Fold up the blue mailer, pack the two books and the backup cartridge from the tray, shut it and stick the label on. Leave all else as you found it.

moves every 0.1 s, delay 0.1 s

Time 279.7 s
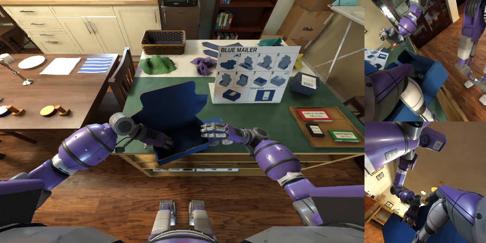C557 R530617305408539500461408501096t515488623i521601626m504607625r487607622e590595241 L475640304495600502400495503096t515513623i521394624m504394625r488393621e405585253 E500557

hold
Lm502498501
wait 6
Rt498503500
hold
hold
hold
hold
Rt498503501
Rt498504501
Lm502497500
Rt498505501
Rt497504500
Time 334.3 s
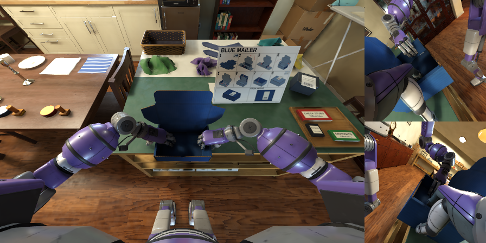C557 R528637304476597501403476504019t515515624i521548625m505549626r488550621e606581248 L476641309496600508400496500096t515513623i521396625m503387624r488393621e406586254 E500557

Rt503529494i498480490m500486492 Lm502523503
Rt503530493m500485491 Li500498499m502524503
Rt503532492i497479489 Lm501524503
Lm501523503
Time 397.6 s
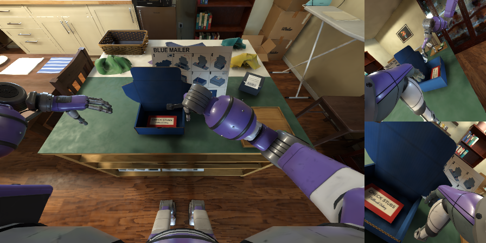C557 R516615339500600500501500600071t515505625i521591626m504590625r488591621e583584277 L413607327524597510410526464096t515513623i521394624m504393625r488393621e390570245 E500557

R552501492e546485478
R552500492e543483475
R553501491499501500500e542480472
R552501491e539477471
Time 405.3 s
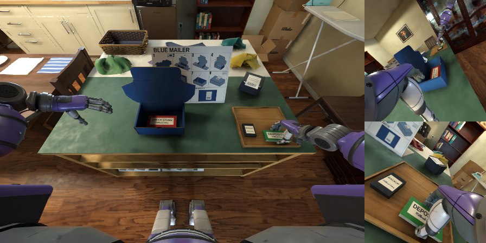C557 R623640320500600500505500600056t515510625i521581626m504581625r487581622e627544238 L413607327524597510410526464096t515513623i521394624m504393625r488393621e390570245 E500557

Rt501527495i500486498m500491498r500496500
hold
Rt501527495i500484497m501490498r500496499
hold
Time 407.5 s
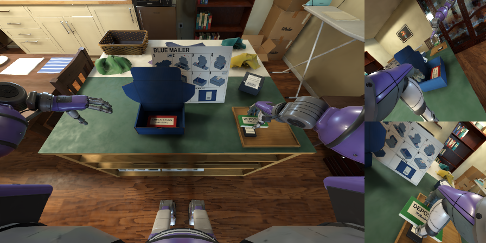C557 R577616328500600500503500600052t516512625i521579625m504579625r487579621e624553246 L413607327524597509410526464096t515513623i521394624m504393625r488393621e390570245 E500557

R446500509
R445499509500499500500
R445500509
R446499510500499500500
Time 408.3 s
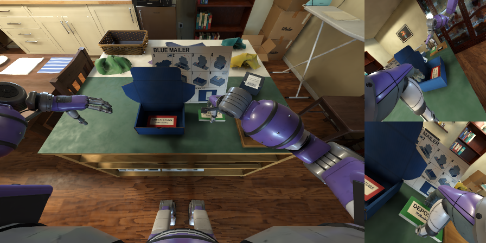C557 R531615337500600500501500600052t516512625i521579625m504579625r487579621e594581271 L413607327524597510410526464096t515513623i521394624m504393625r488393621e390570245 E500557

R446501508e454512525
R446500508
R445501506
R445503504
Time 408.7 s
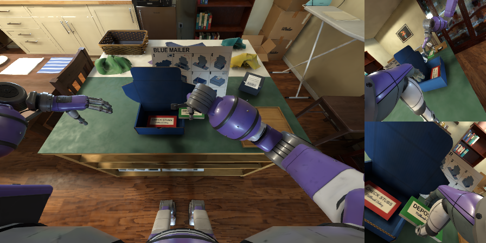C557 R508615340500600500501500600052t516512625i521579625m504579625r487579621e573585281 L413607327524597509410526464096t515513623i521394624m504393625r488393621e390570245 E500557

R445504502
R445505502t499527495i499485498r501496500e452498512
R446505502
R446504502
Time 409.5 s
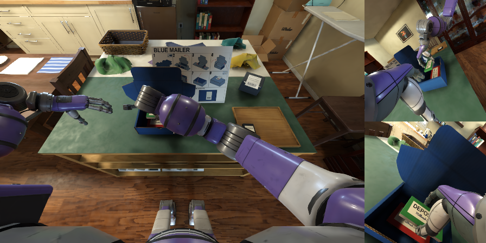C557 R475618342500600500501500600052t515512624i521579625m504580625r488580622e543584287 L413607327524597510410526464096t515513623i521394624m504393625r488393621e390570245 E500557

hold
hold
hold
hold
hold
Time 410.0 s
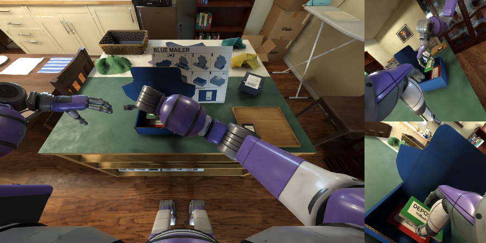C557 R475618342500600500501500600052t515512624i521579625m504580625r488580622e544584287 L413607327524597510410526464096t515513623i521394624m504393625r488393621e390570245 E500557

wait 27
Rt501527495
R500505501
R500517503
R500527504
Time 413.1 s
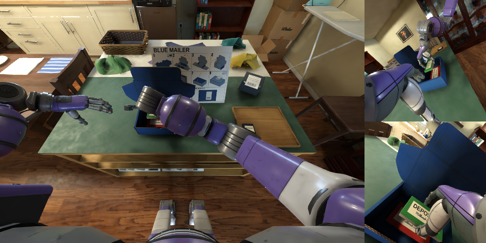C557 R475621343500600500501500600052t516512625i521579625m504580625r488580622e544584286 L413607327524597510410526464096t515513623i521394624m504393625r488393621e390570245 E500557

R500531502
R500529501e500505495
R500525500e500504496
R500520500e500503496
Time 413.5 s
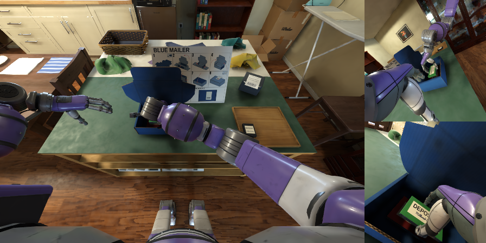C557 R475633343500600500501500600052t516512625i521579625m504580625r488580622e543587284 L413607327524597510410526464096t515513623i521394624m504393625r488393621e390570245 E500557

R500515499
R500510500
hold
hold
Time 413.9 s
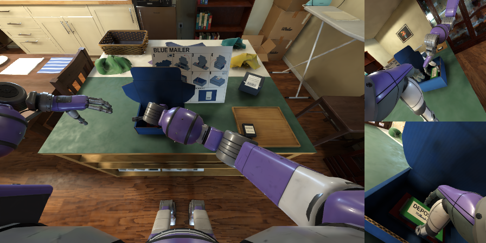C557 R475637343500600501500499600052t516512625i521579625m504579625r488579622e542587283 L413607327524597510410526464096t515513623i521394624m504393625r488393621e390570246 E500557

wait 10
R500500500500500500500
hold
hold
hold
hold
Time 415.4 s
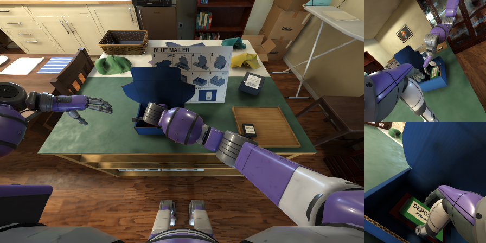C557 R475637343500600501500499600054t516511625i521580625m504580625r488580621e543587283 L413607327524597510410526464096t515513623i521394624m504393625r488393621e390570245 E500557

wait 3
Rt500521497i500489499m500493499r500497499
Rt500507500i500496500m500498500r500499500
Rt500499500i500501500m500501500r500501500
Rt500499500i500501500m500501500r500501500
Rt500499500i500502500m500502500r500502500
Rt500498500i500502500m500503500r500503500
Rt500495500i500506500m500506500r500506500
Rt500491500i500510500m500513500r500511500
Rt500487500i500515500m500519500r500514500
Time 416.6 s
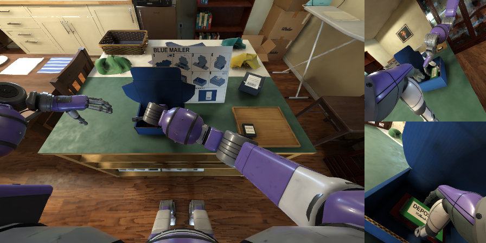C557 R475637343500600501500499600067t516505625i521587626m504587625r488587622e543587283 L413607327524597510410526464096t515513623i521394624m504393625r488393621e390570245 E500557

Rt500486499m500520499r500512500
Ri500507500m500510499r500510500
Ri500505500m500502500r500506500
Ri500504500r500504500
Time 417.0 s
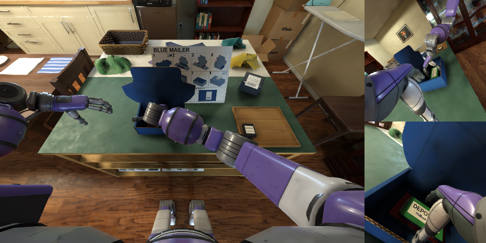C557 R475637343500600501500499600096t515491624i521601626m504604625r488601622e543587283 L413607327524597510410526464096t515513623i521394624m504393625r488393621e390570245 E500557

hold
Rm500499500
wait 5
R500497500
R500482500499500500500
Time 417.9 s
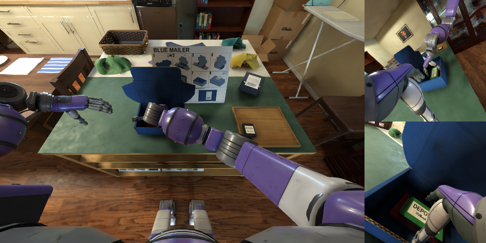C557 R475637343500600501500499600096t515491624i521602625m504602625r488602622e543587283 L413607327524597510410526464096t515513623i521394624m504393625r488393621e390570245 E500557

R500465500
R501455497
R504455494
R520467495e519496507
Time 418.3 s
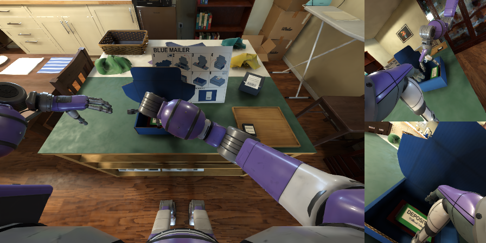C557 R476620342500600500501500600096t516491624i521602625m504602625r488603622e544585286 L413607327524597510410526464096t515513623i521394624m504393625r488393621e390570245 E500557

R538482496e535500502
R550494497e545503496
R552498498
R553499499
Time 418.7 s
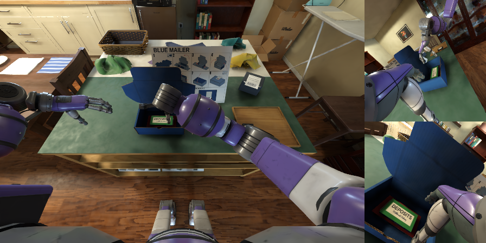C557 R494615340500600500500500600096t516491624i521602625m504602625r488603622e561586284 L413607327524597510410526464096t515513623i521394624m504393625r488393621e390570245 E500557

R552499499
R552500498
R552501497e546493484
R552501495500501500500e546490482
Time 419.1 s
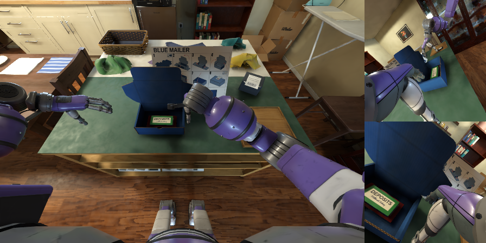C557 R516615339500600500500500600096t516491624i521602625m504602625r488603622e581584278 L413607327524597510410526464096t515513623i521394624m504393625r488393621e390570245 E500557

R551501493
R551501493500501499500
R551501493500502499500
R552501493
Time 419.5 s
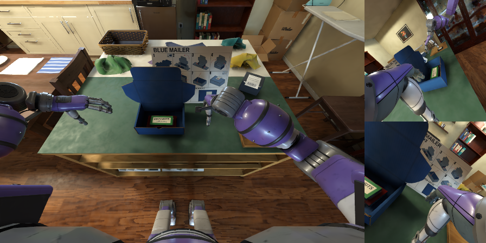C557 R538615336500600500502500600096t516491624i521602625m504602625r488603622e599579267 L413607327524597510410526464096t515513623i521394624m504393625r488393621e390570245 E500557

R552501493
R551502493500501500500e537471473
R551502492500502500500
R551501493
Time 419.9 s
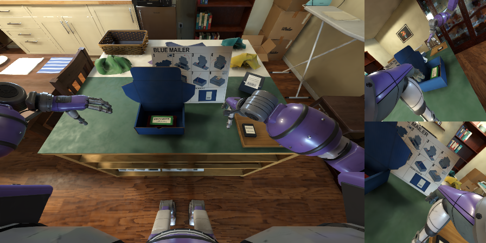C557 R563616332500600500504500600096t516491624i521602625m504602625r488603622e614568255 L413607327524597510410526464096t515513623i521394624m504393625r488393621e390570245 E500557

R551501493
R551501493500501500500
R550503493500502500500
R543513494
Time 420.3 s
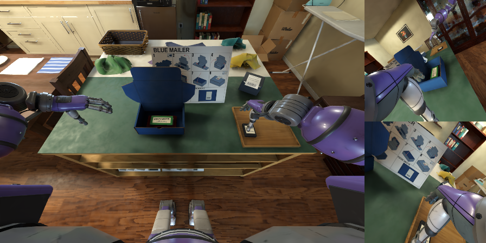C557 R582617329500600500506500600096t516491624i521602625m504602625r488603622e624553245 L413607327524597510410526464096t515513623i521394624m504393625r488393621e390570245 E500557

R534522495500501500500
R518518497
R506506499
hold
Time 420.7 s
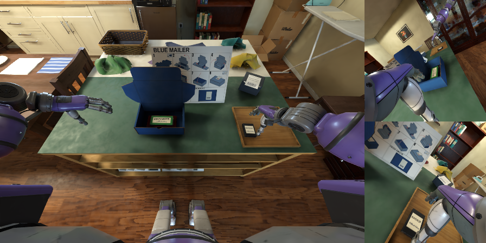C557 R591623328500600500506500600096t516491624i521602625m504602625r488603622e625549242 L413607327524597510410526464096t515513623i521394624m504393625r488393621e390570245 E500557

hold
hold
hold
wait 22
R500516501
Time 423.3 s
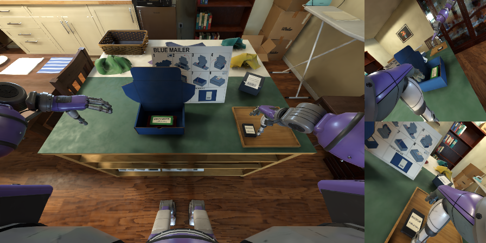C557 R591623328500600500506500600096t516491624i521602625m504602625r488603622e625549242 L413607327524597510410526464096t515513623i521394624m504393625r488393621e390570245 E500557

R500530501
R499532500
R500526499
R500522499
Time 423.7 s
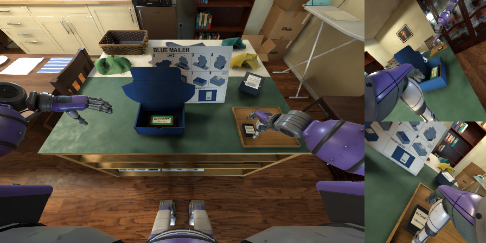C557 R591635328500600500506500600096t516491624i521602625m504602625r488603622e623557242 L413607327524597510410526464096t515513623i521394624m504393625r488393621e390570245 E500557

R500519500
R500512500
hold
hold
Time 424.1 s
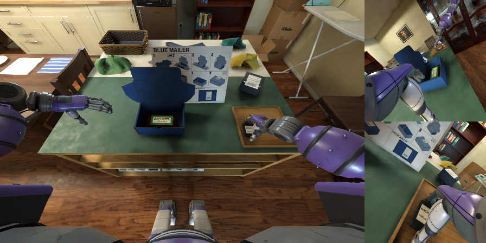C557 R591640328500600500506500600096t516491624i521602625m504602625r488603622e621561242 L413607327524597510410526464096t515513623i521394624m504393625r488393621e390570245 E500557

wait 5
Rt499508501i500497500m500494500r500495500
Rt499514501i500491500m500488500r500489500
Rt500514500i500489499m500487500r500488500
Rt500510499i500490499m500487500r500489500
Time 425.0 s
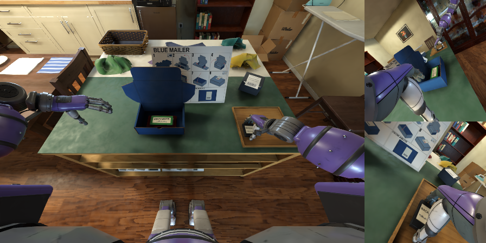C557 R591640328500600500506500600073t515504624i521592625m504592625r488592622e621561242 L413607327524597510410526464096t515513623i521394624m504393625r488393621e390570245 E500557

Rt500503500i500491500m500495501r500495500
Rt500510500i500497501m500498500r500499500
Rt500522500i500493501m500497500r500499500
Rt501531497i500489500m500495499r500498500
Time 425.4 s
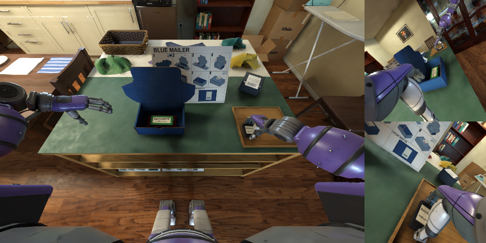C557 R591640328500600500506500600071t515504624i521590626m504590625r488590622e621561242 L413607327524597510410526464096t515513623i521394624m504393625r488393621e390570245 E500557

Rt501528497i500487500m500493499
Rt500528497i500485500m500491500r500496500
Rt500527497
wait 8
R500498500
R500488500
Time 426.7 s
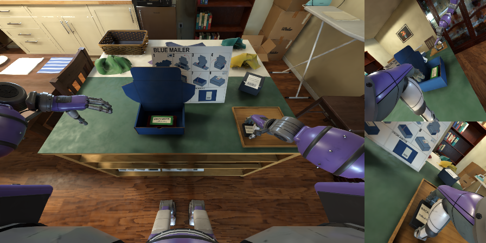C557 R591640328500600500506500600070t516506625i521591625m504591625r487590622e621561242 L413607327524597510410526464096t515513623i521394624m504393625r488393621e390570245 E500557

R500476501t499527497m501491499
R499461501
R496452501
R482457502
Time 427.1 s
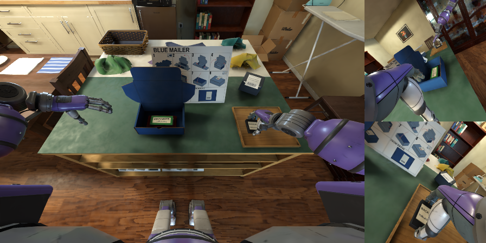C557 R590625328500600501507499600070t515506625i521590626m504590625r487591622e625551242 L413607327524597510410526464096t515513623i521394624m504393625r488393621e390570245 E500557

R466468505e497503512
R453481507499499500500e489523519
R448492508499498500500
R444499508
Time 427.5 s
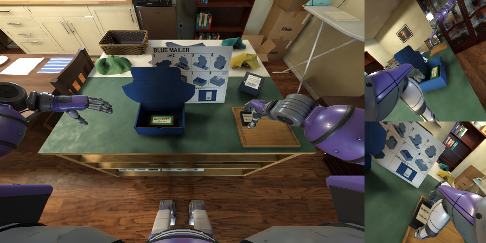C557 R570616331500600500505500600070t515506625i521590626m504591625r487591622e621559249 L413607327524597509410526464096t515513623i521394624m504393625r488393621e390570245 E500557

R444499508500499500500
R443499508500498500500
R445499508
R443499508500498500500
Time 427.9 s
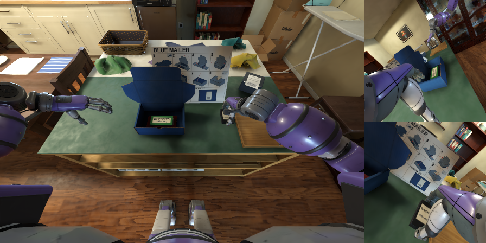C557 R549615334500600500503500600070t515506625i521590626m504591625r487591622e606575262 L413607327524597509410526464096t515513623i521394624m504393625r488393621e390570245 E500557

R445499508e460520530
R444499508
R444499508501499500500
R443500507500498500500
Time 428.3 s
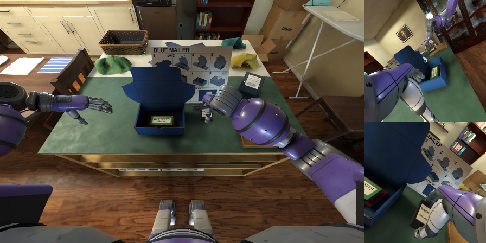C557 R525615338500600500502500600070t515506625i521590626m504591625r487591622e587583274 L413607327524597509410526464096t515513623i521394624m504393625r488393621e390570245 E500557

R445500506
R445502505500499501500e454505519
R445504504e454503516
R444504503e452501513
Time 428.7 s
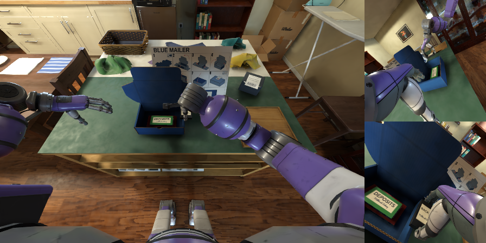C557 R501616341500600499500501600070t515506625i521590626m504591625r487591622e567586283 L413607327524597509410526464096t515513623i521394624m504393625r488393621e390570245 E500557

R445504502e451499510
R444504502e450496508
R449505501e454495506
R468502501
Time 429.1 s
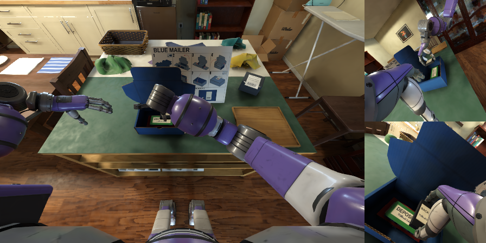C557 R478618342500600499500501600070t515506625i521590626m504591625r487591622e546584287 L413607327524597509410526464096t515513623i521394624m504393625r488393621e390570245 E500557

R488501500
hold
hold
hold
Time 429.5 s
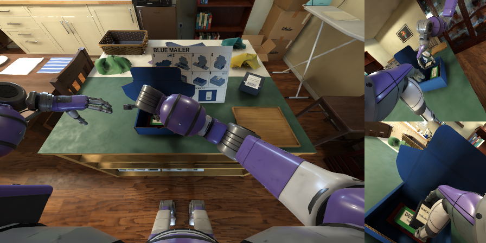C557 R475618342500600500500500600070t515506625i521590626m504591625r487591622e543584287 L413607327524597510410526464096t515513623i521394624m504393625r488393621e389570245 E500557

hold
hold
hold
hold
hold
hold
hold
hold
Ri499485500m500491499r501496500
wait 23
R500503500
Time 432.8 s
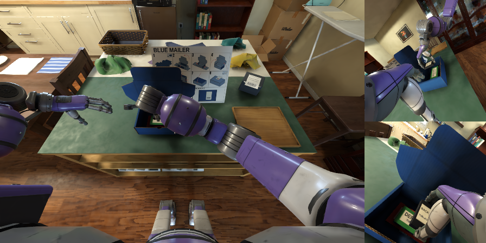C557 R475618342500600500500500600069t515506625i521590625m504590625r488591622e544584287 L413607327524597510410526464096t515513623i521394624m504393625r488393621e390570245 E500557

R500515502
R500529504
R500532503
R500529501
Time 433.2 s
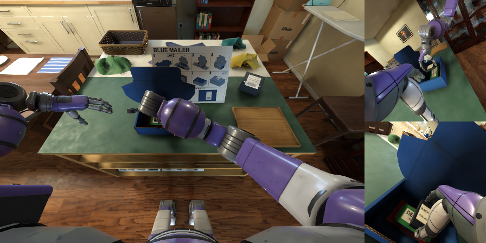C557 R475628343500600499500501600069t515506625i521590625m504590625r488591622e543586284 L413607327524597509410526464096t515513623i521394624m504393625r488393621e390570245 E500557

R500521500
R500516500
R500507500
hold
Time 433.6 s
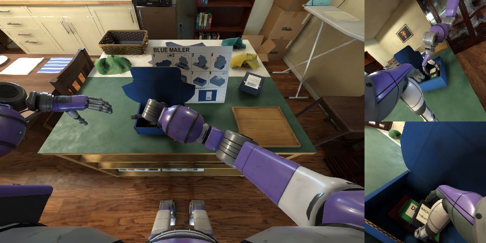C557 R475634343500600500500500600069t515506625i521590625m504590625r488590622e543587283 L413607327524597510410526464096t515513623i521394624m504393625r488393621e390570245 E500557

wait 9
R500500500500500500500
hold
hold
hold
Rt500525498i500487500m500492499r500496500
Rt500511500i500494501m500496500r500498500
Rt500499500i500501500m500501500r500501500
Rt500499500
Rt500499500i500502500m500502500r500502500
Rt500499500i500502500m500502500r500503500
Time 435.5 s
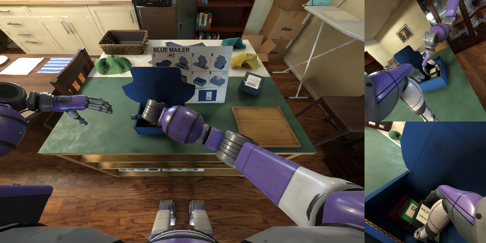C557 R475634343500600500500500600075t515503625i521593626m504593625r488593622e543587283 L413607327524597510410526464096t515513623i521394624m504393625r488393621e390570245 E500557

Rt500497500i500504500m500504500r500504500
Rt500491500i500507500m500507500r500507500
Rt500492500i500504500m500505500r500505500
Rt500495500
hold
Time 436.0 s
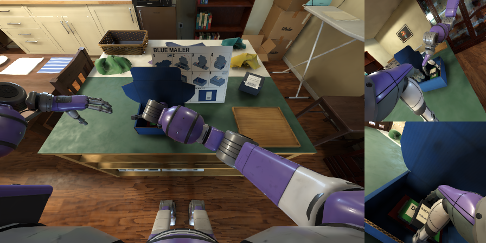C557 R475634343500600500500500600088t515495625i521598626m504599625r488599622e543587283 L413607327524597510410526464096t515513623i521394624m504393625r488393621e390570245 E500557

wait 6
R500489500
R500474500
R500463500
R500461500499500499500
